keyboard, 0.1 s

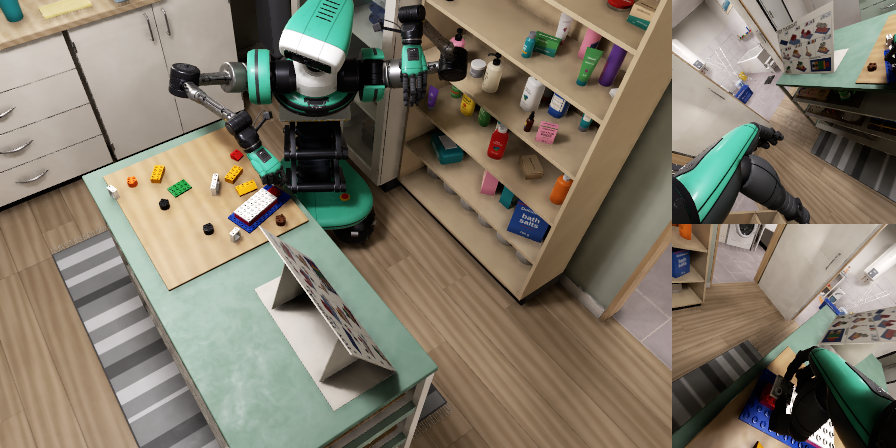R -179 1341 1253, 0 100 1, 77 1 -63, 16, tips 17 25 107, 18 67 108, 6 45 63, -11 43 56, -22 42 51. L 230 1133 1452, 0 100 -1, -7 1 100, 96, tips 15 12 123, 21 -106 124, 4 -106 125, -13 -107 122, -28 -104 102. Base. Camera 1412, 1 78 63, 100 -1 0

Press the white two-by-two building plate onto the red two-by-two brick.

R> f3 x15
